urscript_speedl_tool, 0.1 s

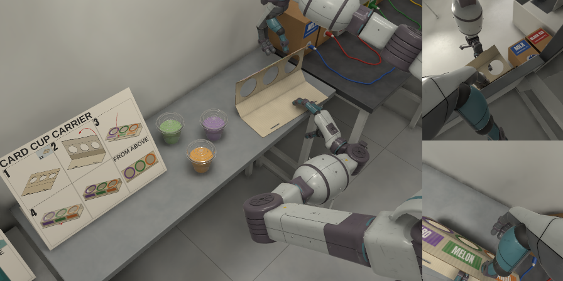R 239 967 1263, 35 81 -47, -49 59 64, 71, tips 21 12 154, 30 104 155, 6 104 154. L 352 1179 1117, -53 53 67, 31 85 -42, 119, tips 22 14 152, 30 -130 153, 6 -130 154. Base. Camera 1982, 0 76 65, 100 0 0

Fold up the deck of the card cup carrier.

speedl(in_tool([-0.008, 0.149, 0.076, 0.00, 0.00, 0.00]), a=5) # right
rq_move(80) # right
set_thumb([0.000, -0.011, 0.000]) # right
set_index([0.000, 0.010, 0.000]) # right
set_middle([0.000, 0.000, 0.000]) # right
speedl(in_tool([0.000, 0.000, 0.000, 0.00, 0.00, 0.00]), a=5) # left
rq_move(23) # left
set_thumb([0.000, 0.000, 0.000]) # left
set_index([0.000, 0.000, 0.000]) # left
set_middle([0.000, 0.000, 0.000]) # left
set_base([0.000, 0.000, 0.00])
